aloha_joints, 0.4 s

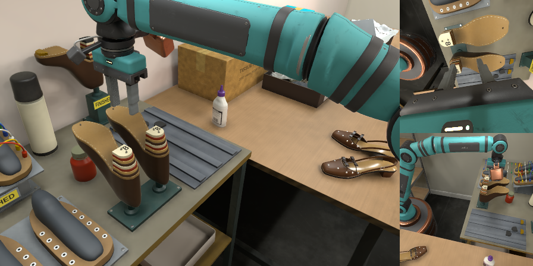R joints 9 21 66 0 93 96, 850 -124 270, 0 0 -100, 97 -26 0, 48. Base. Camera 489 389 622, 27 -77 -57, -93 -35 3
[0.156, 0.359, 1.151, 0.002, 1.628, 1.678, 0.43, 0.000, 0.000, 0.000]

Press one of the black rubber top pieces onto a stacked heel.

[0.283, 0.522, 0.947, -0.004, 1.671, 1.458, 0.43, 0.000, 0.000, 0.000]
